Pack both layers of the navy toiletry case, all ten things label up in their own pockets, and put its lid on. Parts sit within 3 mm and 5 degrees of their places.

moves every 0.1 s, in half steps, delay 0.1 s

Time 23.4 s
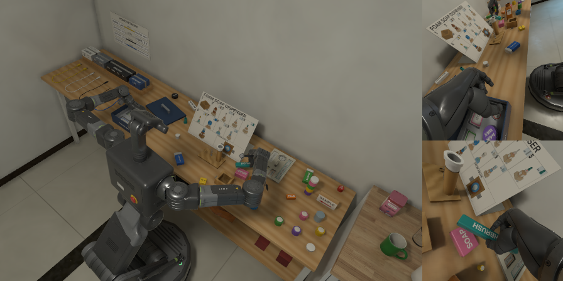C546 R584850540500600500496500600011t514529624i515564625m507545563r490543556l478541551e565786443 L414841604498597475400499506033t515486624i515420625m506457574r490460566l478461560e339784565

Rt503517495 L588516392516536495500
L588518390516536495500
L588522390516536493500
L583520398516532493500
L571518412512528493500e550506545
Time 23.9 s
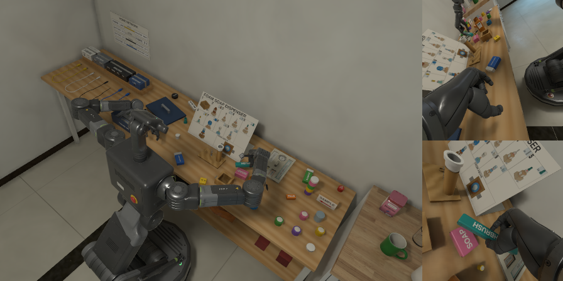C546 R584850540500600500496500600011t515529624i515564625m507545563r490543556l478541551e565786443 L436846577496600491408499538036t515489624i515418625m506457574r490460566l478461560e345785571

L554514433508522492500e546500536
L536508454506516494500
L522504471504510496500
hold
hold
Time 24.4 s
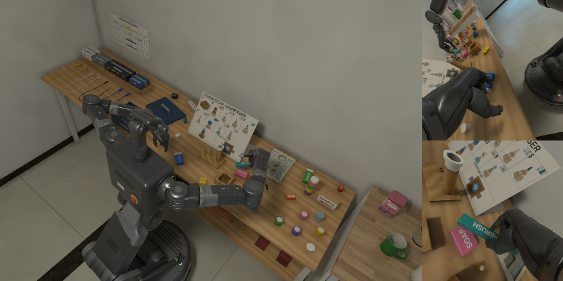C546 R584850540500600500496500600011t515529624i515564625m507545563r490543556l478541551e565786443 L450849562499600500416500554036t515489624i515418625m506457574r490460566l478461560e356786579

hold
hold
hold
L498500500
L496500500
hold
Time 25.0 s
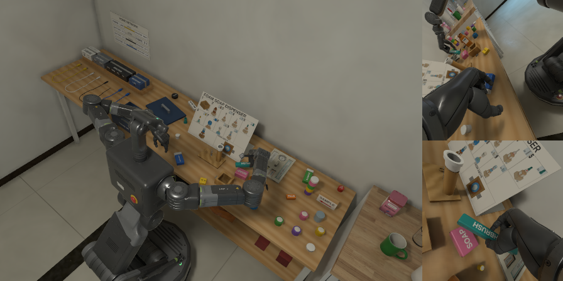C546 R584850540500600500496500600011t515529624i515564625m507545563r490543556l478541551e565786443 L450850562500600500416500555036t515489624i515418625m506457574r490460566l478461560e356786579

hold
hold
B500498501
B501491504
B503482509
B505472514
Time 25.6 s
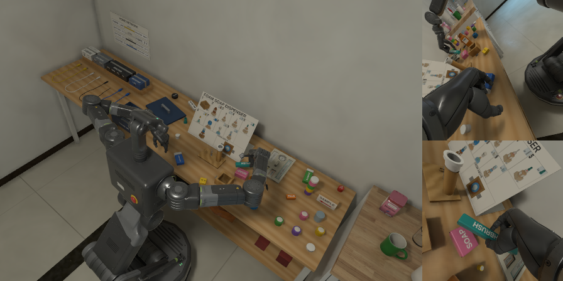C546 R584849540501600500495500600011t515529624i515564625m507545563r490543556l478541551e568786443 L450850561500600500416500554036t515489624i515418625m506457574r490460566l478461560e357786576

B507462519
B509454523
B510447527
B511442529
B512437532
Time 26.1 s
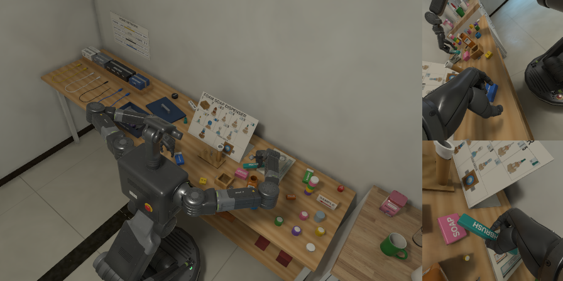C546 R599850540500600500487500599011t515529624i515564625m507545563r490543556l478541551e592786441 L463850549500600500412500547036t515489624i515418625m506457574r490460566l478461560e370786556

B513435533
B514432534
B514432534
B513433534
B512437532
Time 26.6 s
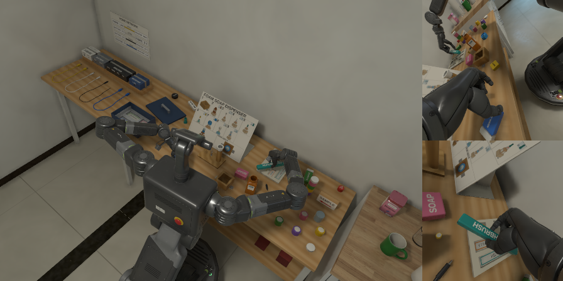C546 R618850541500600500476500597011t515529624i515564625m507545563r490543556l478541551e618786442 L482850536500600500407500537036t515489624i515418625m506457574r490460566l478461560e386786534

B511441530
B510447526
B509454523
B507461520
B505470516
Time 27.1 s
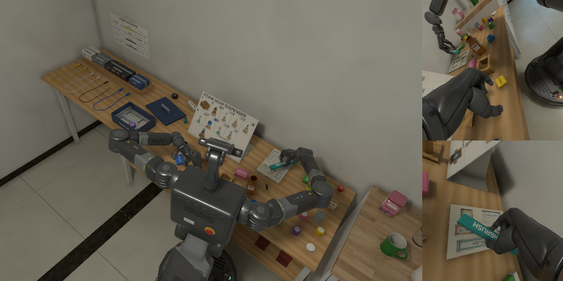C546 R636850544500600500466500594011t515529624i515564625m507545563r490543556l478541551e646786446 L501850524500600500404500527036t515489624i515418625m506457574r490460566l478461560e406786513

B504480510
B502490505
hold
hold
hold
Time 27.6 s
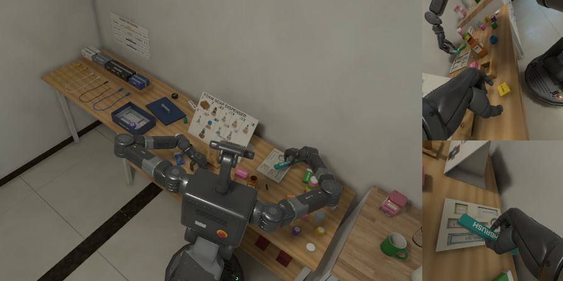C546 R641850546500600500463500593011t515529624i515564625m507545563r490543556l478541551e655785448 L507850522500600500403500524036t515489624i515418625m506457574r490460566l478461560e412786507

hold
hold
hold
hold
hold
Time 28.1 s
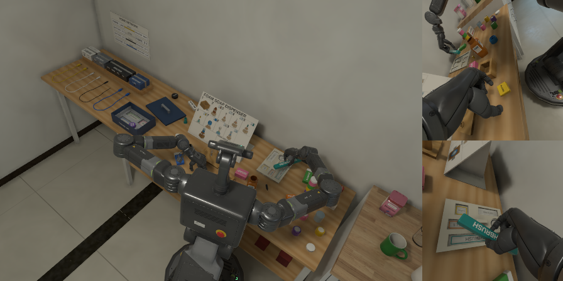C546 R641850545500600500463500593011t515529624i515564625m507545563r490543556l478541551e655786448 L507850522500600500403500524036t515489624i515418625m506457574r490460566l478461560e412786507

R498502500500482500500 L508510494
R500508500500462500500 L518522491
R500516500500442500500 L531536488
R500520502500436500500 L535542486
R498522502500444500500 L527538485
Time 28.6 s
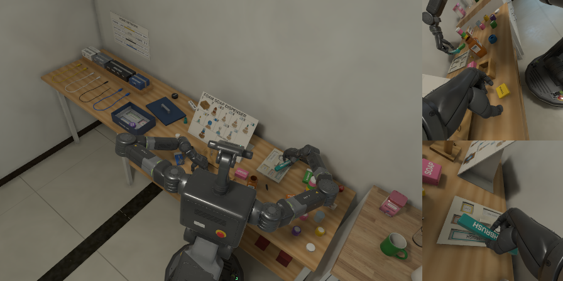C546 R641852546500600500437500578011t515529624i515564625m507545563r490543556l478541551e651792454 L511855520500600500403500524036t515489624i515418625m506457574r490460566l478461560e417788512

R498520500500462500500 L514526491
R498510498500482500500 L506512494
R500502496500494500500
hold
hold
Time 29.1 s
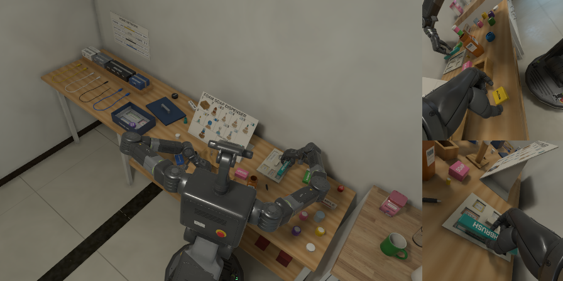C546 R641856546500600500421500561011t515529624i515564625m507545563r490543556l478541551e648796459 L514861519500600500403500524036t515489624i515418625m506457574r490460566l478461560e419790514

hold
R498510500496498502500
R496522498494498504500
R496530498
R500528498
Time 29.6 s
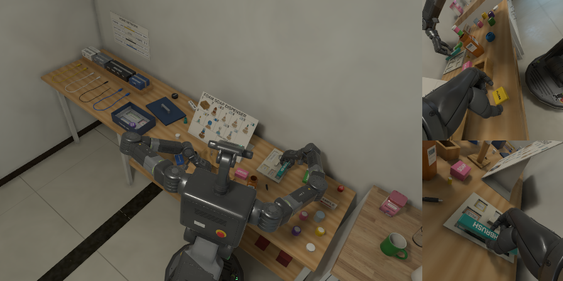C546 R640860546498600497420500561011t515529624i515564625m507545563r490543556l478541551e645798462 L514861519500600500403500524036t515489624i515418625m506457574r490460566l478461560e419790514

R502526498
R500522498t501513497i502488497e494504508
R498514498t500504499i500496499e496500506
Rt500499500i500501500e498500504
Rt500499500
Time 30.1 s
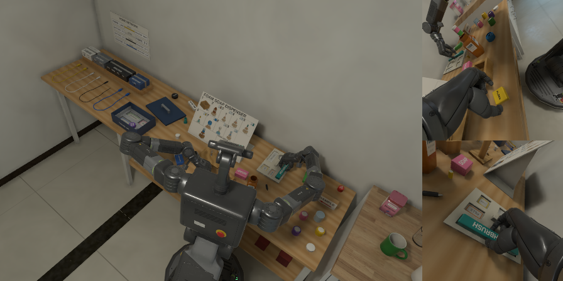C546 R640865546498600497420500561012t515528624i515565625m507545563r490543556l478541551e644799463 L514860519500600500403500524036t515489624i515418625m506457574r490460566l478461560e419790514

R500496498t500498500i500501500
R500494498t500498500i500502500
R500490498t500496500i500504500
Ri500503500m500500501r500500501l500500501
Rm500499505r500500503l500499503
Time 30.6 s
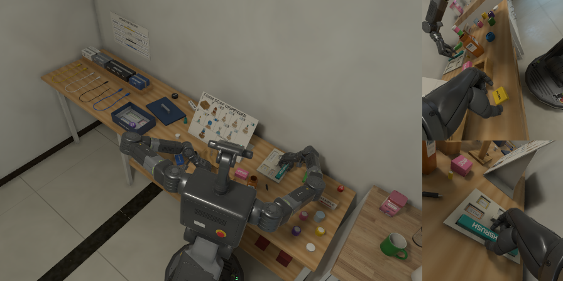C546 R640864546498600497420500561019t514524624i515570625m507545563r490542556l478541551e644799463 L514860519500600500403500524036t515489624i515418625m506457574r490460566l478461560e419790514

Ri500501500m500498507r500499503l501497504
Rm500499507r500498506l501498505
R500496498m500500502r500499504l500499503
R500480498m500500502r500500504l500500502
R500462496500498500500m500500502r500500502l500500502
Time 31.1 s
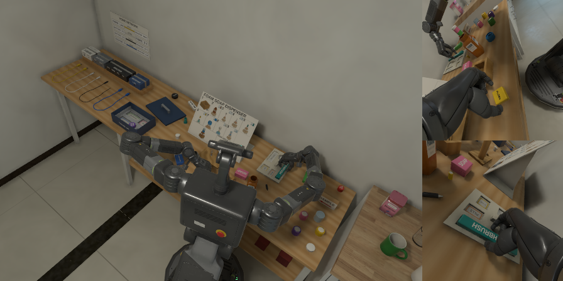C546 R640863546498600497420500561019t514523624i515571625m507543571r490541563l478539557e645799463 L514861519500600500403500524036t515489624i515418625m506457574r490460566l478461560e419790514

R501446486502494498500r500500502
R500442468506488494500m500500502r500500502l501500502
R502452432516476491500m500501502
R503470398525464487500t501497500i500503500r500499501e564480383
R504490374531456486500t501492500i500508500r500499501e557490359
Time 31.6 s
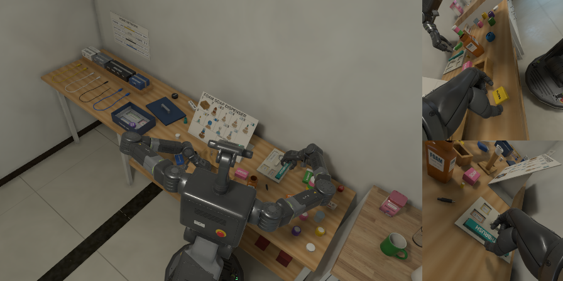C546 R640852537503600505413500550020t514523624i515571625m507543574r490541565l479539559e652793453 L514861519500600500403500524036t515489624i515418625m506457574r490460566l478461560e419789514

R505502364535450488500t500487500i500513500e544498352 L500498498
R505512362537448490500t500485500i500515500e528506349
R505522368536450494500e515502365
R506526386532458498500e504498388
R505532408524466499500e496502414
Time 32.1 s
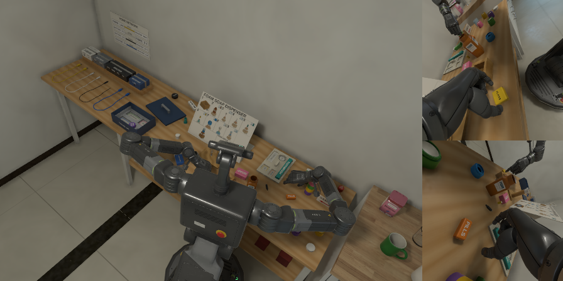C546 R642855502503591540400501506046t515505624i515589626m507544574r490540566l479539559e662792410 L514861518500600500403500524036t515489624i515418625m506457574r490460566l478461560e419790514

R503532446514478501500
R501532474506488500500
R502518494
hold
hold
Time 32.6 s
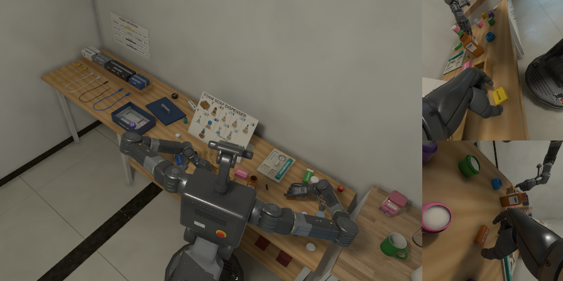C546 R643861495499588547400501496047t515504624i515589625m507544574r490540566l479539559e661793404 L514860518500600500403500524036t515489624i515418625m506457574r490460566l478461560e419790514

R498498500
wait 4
R498498502
hold
R498498502
hold
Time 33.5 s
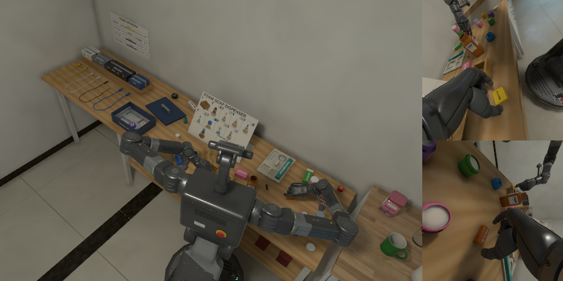C546 R642860495499588547400501496047t515504624i515589625m507544574r490540566l479539559e661793405 L514860518500600500403500524036t515489624i515418625m506457574r490460566l478461560e419790514

hold
R502512502502500502500t500503500i500498500
R504524506t500504500i500497500
R502528504t500510500i500491500m500500498r500501498l500501499
R500524502t500504500i500497500m499500500r500501500l500500501
R498514500t500504500i500495500r500500501l500500501
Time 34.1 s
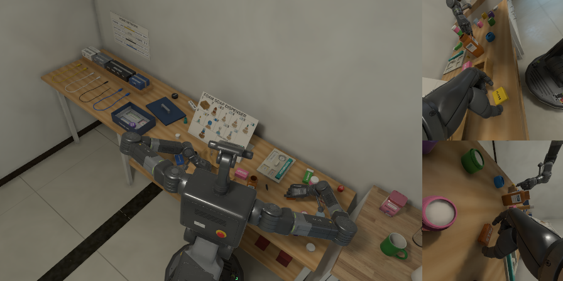C546 R643866496498588547400500496036t515512624i515583626m506544573r490541565l479539559e661795407 L514860518500600500403500524036t515489624i515418625m506457574r490460566l478461560e419790514

Rt500503500i500495500m500500501
hold
Rt500499500i500499500
Rt500505499i500494499m500500499r500500499l500500499
Rt501513499i501488499m500500497r500500497l500500497
Rt501518498i502483498l501500497
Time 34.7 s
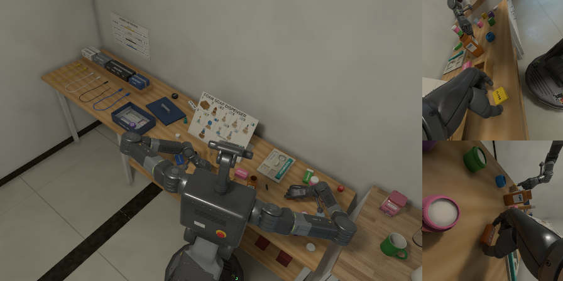C546 R642866496498588547400500496034t515513624i515579625m506544574r490540566l479539560e661796407 L514860518500600500403500524036t515489624i515418625m506457574r490460566l478461560e419790514

Rm500500497r500500497l501501497
R500496500t501519497i502481497m500500497r500500497l501501497
R500478500m500500497r500500497
R498456504500506500500m500500497r500500497l500500498
R487440521500530500500
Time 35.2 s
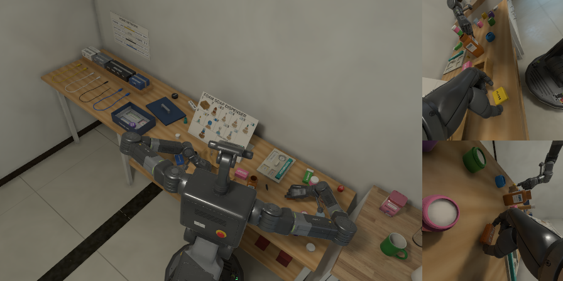C546 R643864496498588547400500496031t515515624i515578626m506544568r491540561l479540555e661794405 L514860518500600500403500524036t515489624i515418625m506457574r490460566l478461560e419790514

R478438537498554500500m500500497r500500497l500500498
R474450543500562500500
R476468541500560498500m500500497r499501498l500501498
R476480539500558500500e501488510
R476486539500556500500e503492522
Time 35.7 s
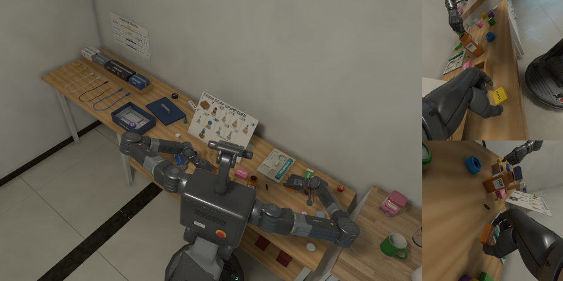C546 R639853504518588543407501536031t515515624i515578626m506544565r490540558l479540552e661791403 L514860518500600500403500524036t515489624i515418625m506457574r490460566l478461560e419790514

R478490537500552500500m500501499r500501499l500501499e505494526
R480492535500550500500e502510536
R480490537500552500500
R480494541502556500500r500502499
R480494545502562500500
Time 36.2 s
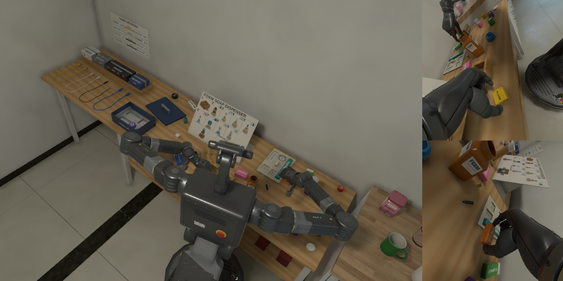C546 R634850513535589530433501574032t515515624i515578626m506545563r490542556l478542551e662792411 L514860518500600500403500524036t515489624i515418625m506457574r490460566l478461560e419790514

R477494551502570500500
R475494557500578498500
R473496561500580498500e463532638
R473498561500580498500e449526642
R475500559500580498500e435524637
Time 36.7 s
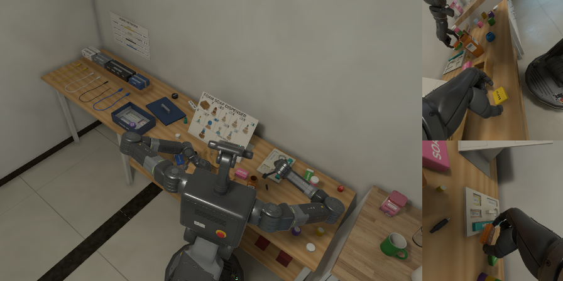C546 R627849527547588502496500600032t515515624i515578626m506545563r490543556l478542551e654801445 L514861519500600500403500524036t515489624i515418625m506457574r490460566l478461560e419790514

R477506557500580500500e421524628
R479514553500578500500e414524612
R482524545500566498500e419522590
R487532525498540498500
R495530510500518500500
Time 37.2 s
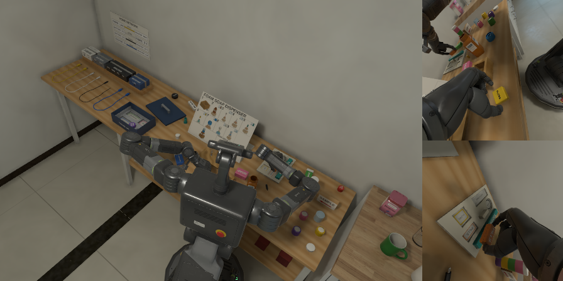C546 R622852539539589475554500584032t515515624i515578626m506545563r490543556l478542551e638806468 L514861519500600500403500524036t515489624i515418625m506457574r490460566l478461560e419790514

R502516500500506500500
hold
hold
hold
R500498498
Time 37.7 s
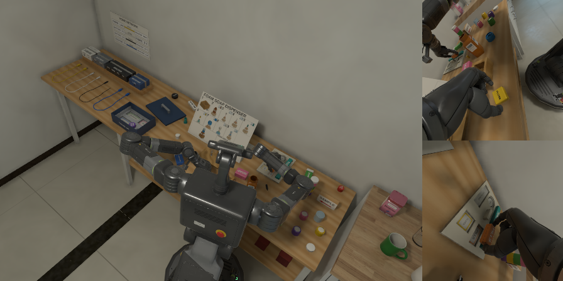C546 R621856541537588471561501579032t515515624i515578626m506545563r490543556l478542551e634808471 L514861519500600500403500524036t515489624i515418625m506457574r490460566l478461560e419790514

hold
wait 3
R502498496
R502498494
hold
hold
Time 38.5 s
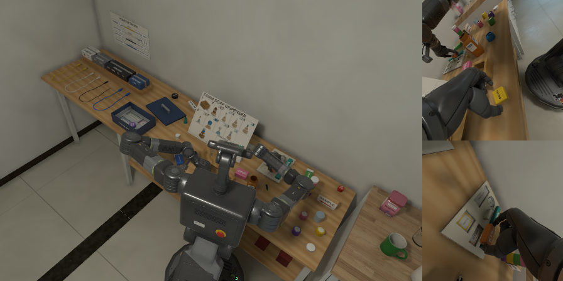C546 R621857540537588471561501579032t515515624i515578626m506545563r490543556l478542551e635808470 L514861519500600500403500524036t515489624i515418625m506457574r490460566l478461560e419790514

hold
R498506496496502492500
R494514496491502486500
R494524496493502488500
R498530498
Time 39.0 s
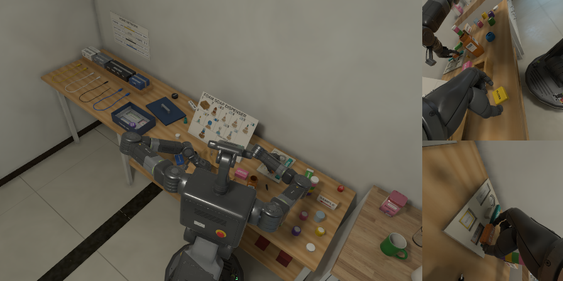C546 R620859540543584467562500579032t515515624i515578626m506545563r490543556l478542551e631810473 L514861519500600500403500524036t515489624i515418625m506457574r490460566l478461560e419790514

R502532496500500498500
R500526498t502514498i501486498
R500514498t500505500i500495500
Rt500499500i500501500
Ri500501500
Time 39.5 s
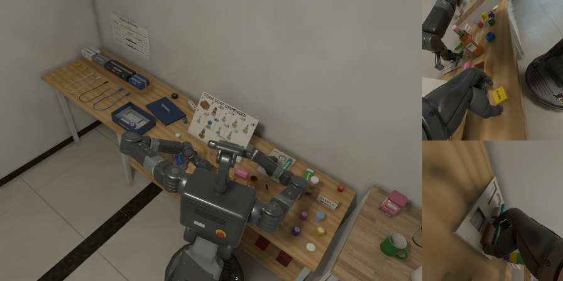C546 R620865540544584467562499579034t515513625i515579626m506545563r490543556l478542551e630813473 L514861519500600500403500524036t515489624i515418625m506457574r490460566l478461560e419790514

Rt500498500i501502500
R502494498t500498500i500502500
R502490498t500495500i500505500m500499502r500499501l500499501
Rt500497500m500499505r500499502
Ri500502500m500498507r500498506l500499504
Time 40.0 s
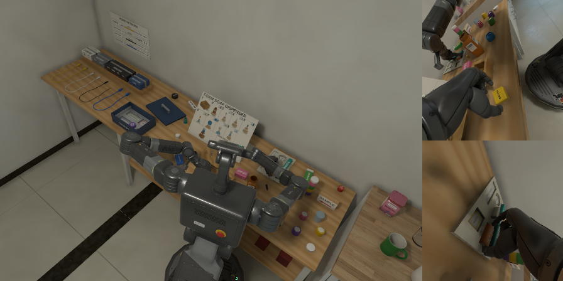C546 R621864540544584467562499579040t515509625i515585626m506544565r490542557l478541551e630812473 L514861519500600500403500524036t515489624i515418625m506457574r490460566l478461560e419790514

Rm500499507r500499504l501499504
Rm500500506r500499506l501499506
Rr500499505 L500500498t500497500i500503500
Rl500499504 L502510498t500496500i500504500
Rl500500502 L502522498t501491499i501508499m500500498r500499498l501499498
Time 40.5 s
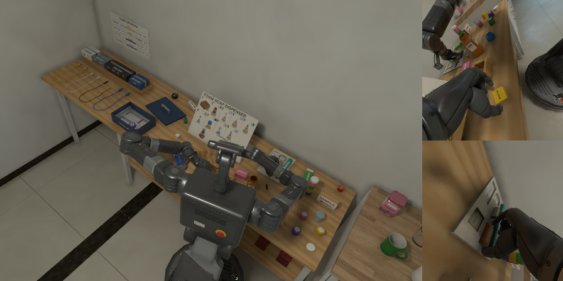C546 R621864540544584467562499579040t515509625i515585626m506543574r490540565l479539559e630812473 L514862519500600500403500524033t515487624i515420625m506457574r490460566l478461560e419790515

Rr500500501l500500501 L502526498t500496500i500504500m500499500r500500501l501500500
L502524496t500497500i500504500m500500501r500500501
L502512496t499498500i499504500m500500501
Lt500497500i500504500
Lt500496500i500504500
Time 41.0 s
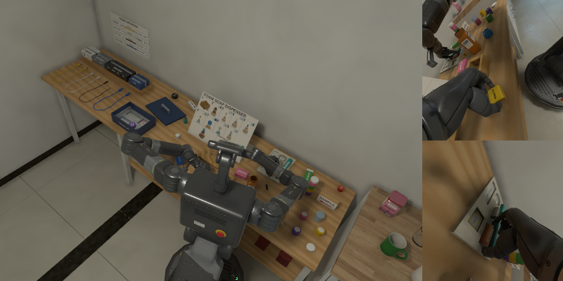C546 R621864540544584467562499579040t515509625i515585626m506543574r490540566l478539560e630812473 L514867519500600500403500524024t515481624i515427625m506457574r490460566l479461560e420792516

Lt500499500i500501500
Lt500494499i501507499m500500499r500500499l500500499
Lt501487498i502513497m500500497r500500497l500500497
Lt501484497i502516496m500500497
Lm500500497r500500497l501500497
Lt501483496i501517496m500500497r500500497l501499497
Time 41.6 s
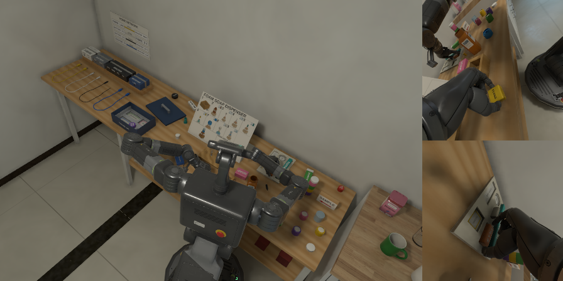C546 R621864540544584467562499579040t515509625i515585626m506543574r490540566l478539560e630812473 L514866519500600500403500524021t515479624i516429625m506457571r491460563l479461557e420792516

Lm500500497
Lm500500497r500500497l500500498
L502498498m500500497l500500498
Li503517496m500500497r499500497l500500498
hold
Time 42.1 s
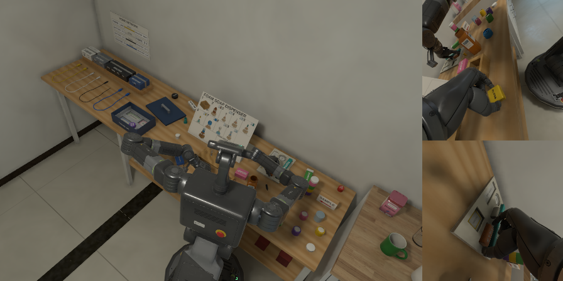C546 R621864540544584467562499579040t515509625i515585626m506543574r490540566l478539560e630812473 L514866519500600500403500524020t515478624i514429625m506457566r490460559l479460553e420792516

L502496496m500499498r500499498l500499499
hold
R500486496 L502486498
R500468496 L502468498m500499499r499499499l500499499
R510440495502502502500 L516442501500494500500
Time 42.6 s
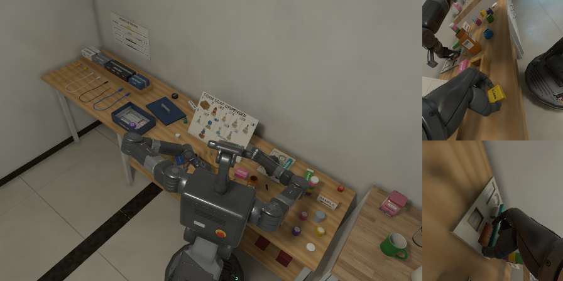C546 R620863540544584467562499579040t515509625i515585626m506543574r490540566l478539560e630812473 L515865519500600500403500524021t515478624i515429625m506456564r490459557l479459552e420792516

R526416491504504504500e530456492 L540422508500486500500e517476519
R553408485508508508500e545450476 L569420520500478500500r500498499e544474542
R581412478511512515500 L597432527500468500500
R604426471513516517500t500504500i500497500 L616452534500460500500
R616438468515520519500 L628466537500456500500
